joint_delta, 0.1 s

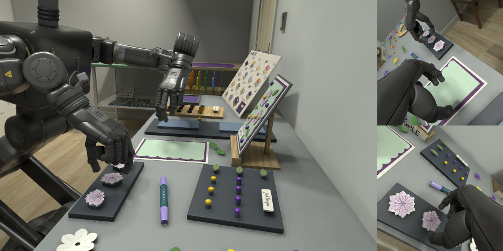R joints 69 80 -58 120 69 -62 31, 478 -338 50, 0 0 -100, 98 19 0, 31, tips 15 15 125, 15 79 125, 6 44 75, -10 41 66, -22 39 60. L joints 90 18 -69 85 96 -74 -28, 497 -54 92, 0 0 -100, 5 100 0, 49, tips 15 -15 125, 24 -79 125, 6 -79 126, -10 -40 66, -22 -39 59. Torso joints 181. Base. Camera 778 -786 325, -27 91 -32, 96 29 3

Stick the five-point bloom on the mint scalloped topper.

R499498499500497501503501t500499500i500499500m500499500l500500500 L500500500500500500500499t500500500i500500500m500501499r500500500l500500500
